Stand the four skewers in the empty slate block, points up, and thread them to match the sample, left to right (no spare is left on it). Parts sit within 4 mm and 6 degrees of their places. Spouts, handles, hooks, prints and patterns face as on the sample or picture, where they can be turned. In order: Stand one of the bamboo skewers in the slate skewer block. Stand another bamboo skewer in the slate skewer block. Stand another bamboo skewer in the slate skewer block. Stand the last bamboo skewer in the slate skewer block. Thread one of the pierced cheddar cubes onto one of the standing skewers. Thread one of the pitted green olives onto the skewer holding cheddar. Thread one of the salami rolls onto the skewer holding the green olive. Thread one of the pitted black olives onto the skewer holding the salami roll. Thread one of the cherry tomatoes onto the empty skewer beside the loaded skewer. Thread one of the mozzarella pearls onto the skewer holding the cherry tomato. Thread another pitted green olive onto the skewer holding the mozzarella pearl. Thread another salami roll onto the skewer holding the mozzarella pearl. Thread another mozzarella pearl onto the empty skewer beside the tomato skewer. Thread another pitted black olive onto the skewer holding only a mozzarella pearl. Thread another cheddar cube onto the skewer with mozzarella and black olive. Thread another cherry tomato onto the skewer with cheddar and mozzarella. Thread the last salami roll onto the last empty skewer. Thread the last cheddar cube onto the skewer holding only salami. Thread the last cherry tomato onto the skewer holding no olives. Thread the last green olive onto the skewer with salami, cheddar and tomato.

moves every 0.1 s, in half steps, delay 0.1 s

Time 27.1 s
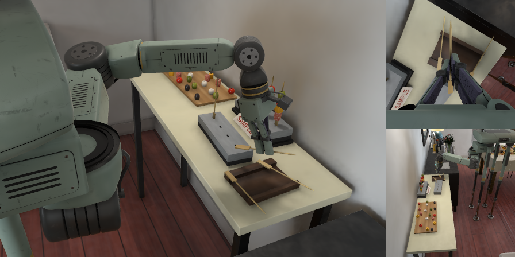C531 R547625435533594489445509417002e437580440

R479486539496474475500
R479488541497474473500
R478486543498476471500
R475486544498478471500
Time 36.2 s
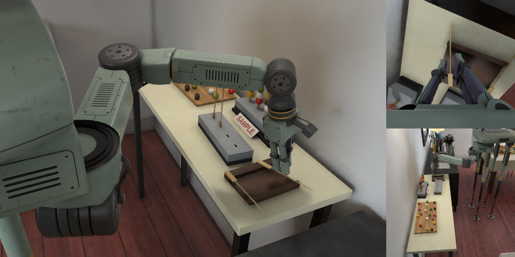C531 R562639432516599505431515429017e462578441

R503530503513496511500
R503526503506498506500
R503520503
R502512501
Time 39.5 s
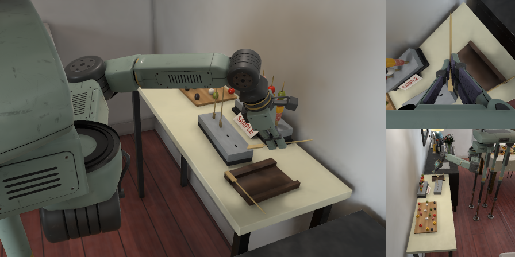C531 R554625440550584521485532406002e436589441

R469486533501478468500
R469486533501480468500
R466486535499480468500
R466486535500482466500
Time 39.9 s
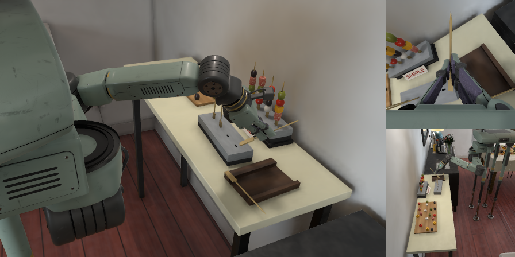C531 R547622448565570530508533406002e420600436

R467486537500484466500
R467486537500486466500e449594458
R468486535500486464500e458604453
R466488535500488464500e460600445
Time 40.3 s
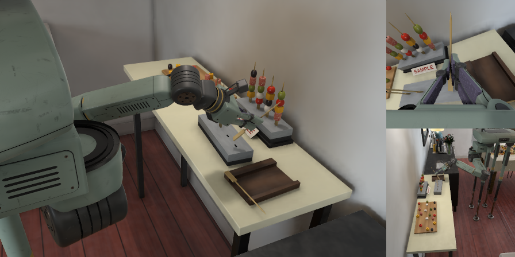C531 R540618455577552538527528408002e408618427

R466488535500490464500e464590442
R468488535498490463500
R468490535498490463500
R471492534498492463500
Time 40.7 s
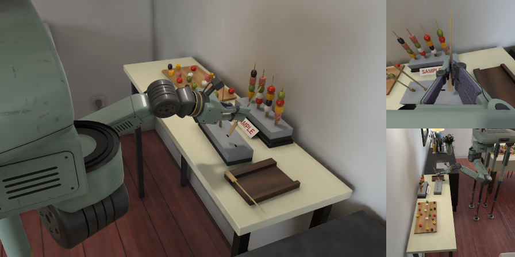C531 R533616463585529544540518410002e402637414

R471494532498494463500
R475502529497494463500
R478506526496496464500
R486514516497496473500
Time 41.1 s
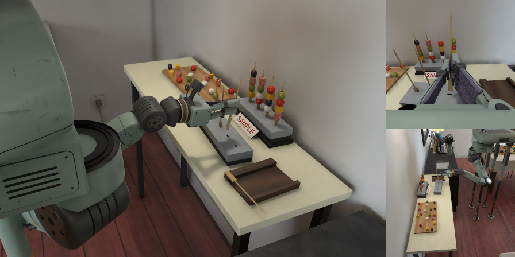C531 R527616469588506547547504412002e403653401

R494518506499498485500
R499514502
R499508502499500497500
R500504500
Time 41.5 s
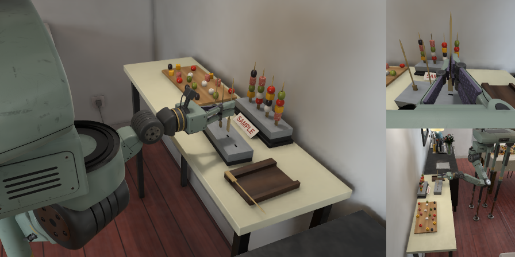C531 R526618470588500548548500412002e404657396

hold
hold
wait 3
Re523526489
Re543546482
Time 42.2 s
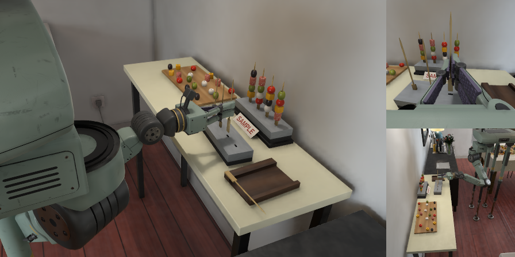C531 R526619470588500548548500412002e406660395

Re550550480
Re552548479
Re554546479
Re556542480
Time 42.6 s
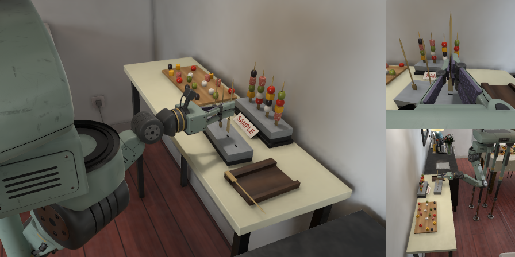C531 R526619470588500548548500412002e417670391

R500504500e543532482
R500510500
R499512502501498498500
R500514500
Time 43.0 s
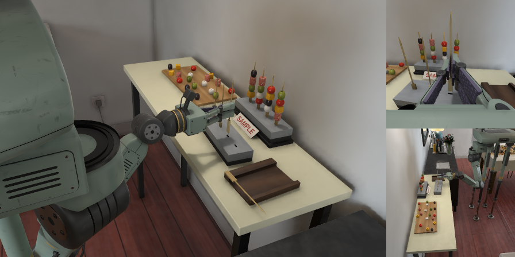C531 R526620470588500548548500412002e423675388

R500514500
R500512500
R500514500
R500516500
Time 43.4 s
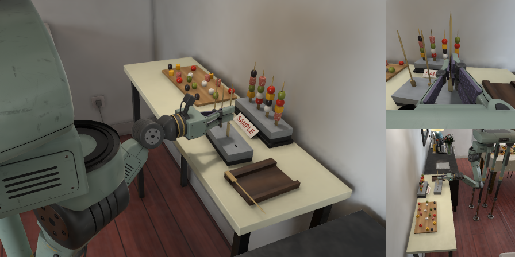C531 R526623470588499548548500412002e424676385

R500518500
R500520500
R500518500
R500516500500500500511
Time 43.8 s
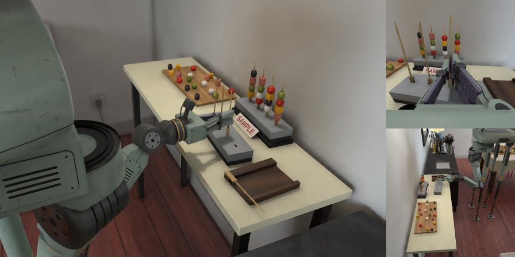C531 R526627470588499548548500412002e425678382

hold
R500504500
hold
hold
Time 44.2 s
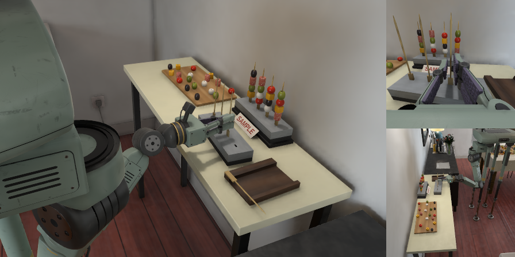C531 R526628470587499548548500413017e426679381

hold
hold
hold
hold
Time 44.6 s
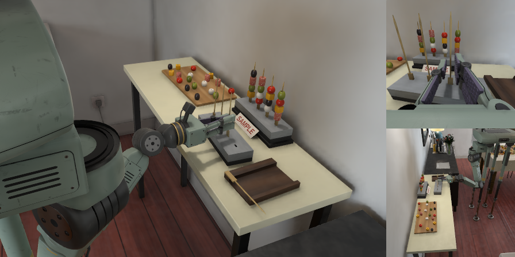C531 R526628470587499548548500413017e426678381

Re515508495
Re531514490
Re538518488
R497498497499502504509e523508496
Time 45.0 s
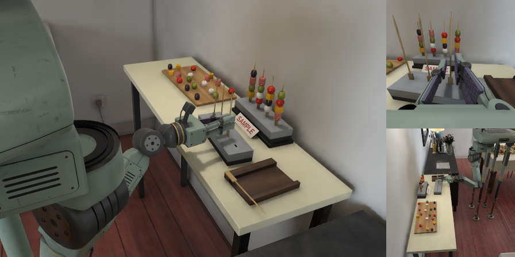C531 R526628470588499548548500412017e431681379

R489496494497504508500e494494511
R481490489495508515500
R473486482492512523500e444462548
R477486475490516528500e445452557
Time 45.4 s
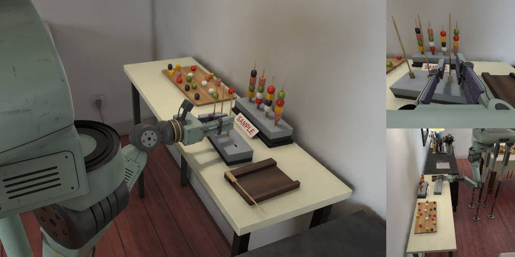C531 R523627468589508544545501410026e425677385

R490492469489518530500
R502496467491520531500
R509498465491522531500
R510500465492524529500
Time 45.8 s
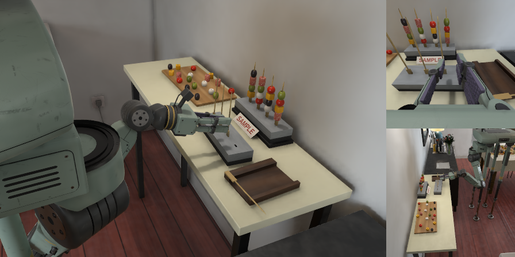C531 R522626461590531531531503405026e414664399

R513500464492524529500
R513500464494524528500
R516500463495526526500
R515500465496528524500
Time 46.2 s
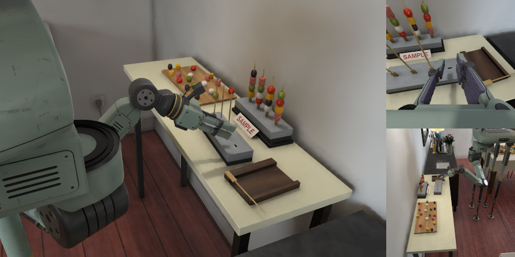C531 R524626454585551513513502401026e411649412

R515502465496528524500
R513502464496530524500
R513500464496530522500
R514500467497530520500
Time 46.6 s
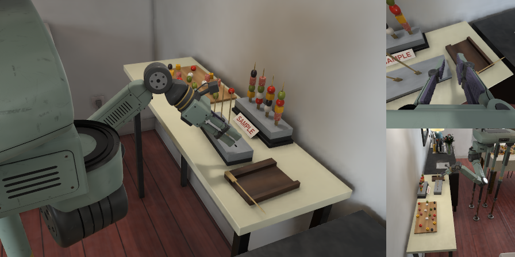C531 R528626446575565493491499400026e414637423

R514502467497532520500
R514502467497532520500
R514502467498532518500
R514502467498534516500
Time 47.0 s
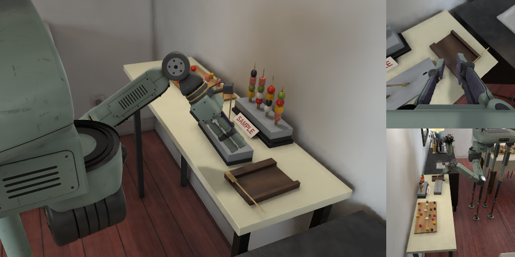C531 R531626439561575476469494405026e422628431

R514502467498534516500
R513502469498534516500
R513504469498534516500
R513504469497534514500
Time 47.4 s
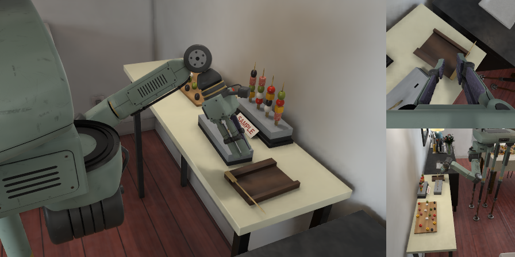C531 R534626432543581461447488416026e432621437

R513504471497534514500
R512504472499536515500e544450520
R512506472500536513500e536428519
R510506474498534512500e535434515
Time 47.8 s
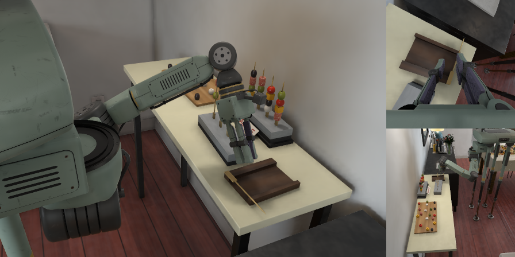C531 R536627426523584451429480433026e442611442

R510508474498534512500e543442511
R507510481498530512500e538452507
R502512488499522508500e530462505
R500512494501514504500e514476503
